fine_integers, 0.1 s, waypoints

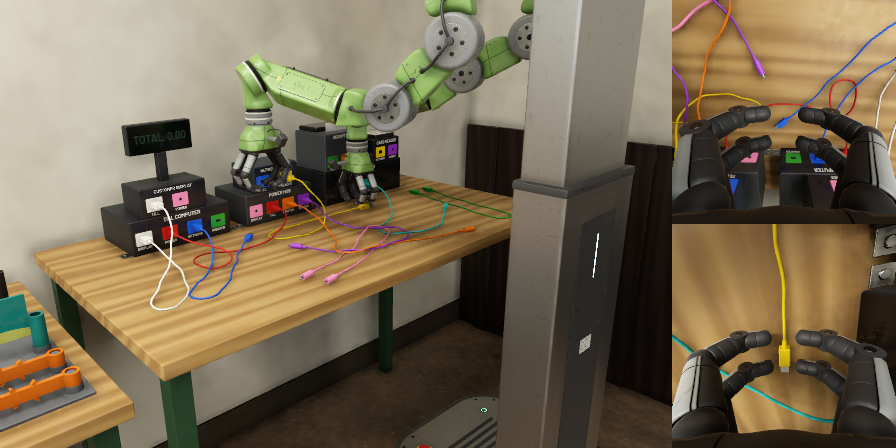R 506 17 22, 0 0 -100, 99 -15 0, 23, tips 19 -19 130, 18 20 131, -18 20 131, -18 -20 131. L 425 385 145, 0 0 -100, -1 100 0, 27, tips 18 21 131, 18 -21 131, -18 -21 131, -18 21 131. Base. Camera -666 1097 477, 72 -62 -31, -65 -76 -2
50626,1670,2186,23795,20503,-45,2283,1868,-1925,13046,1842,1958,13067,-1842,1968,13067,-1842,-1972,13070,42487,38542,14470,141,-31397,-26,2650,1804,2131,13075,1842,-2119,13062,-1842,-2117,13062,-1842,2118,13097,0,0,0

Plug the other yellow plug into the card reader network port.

50627,1692,115,23843,20446,-39,1778,1867,-1626,12949,1842,1578,12925,-1842,1588,12925,-1842,-1593,12928,42485,38542,14472,98,-31436,18,2731,1807,2182,13049,1842,-2216,13090,-1842,-2190,13086,-1842,2175,13093,-4,9,1
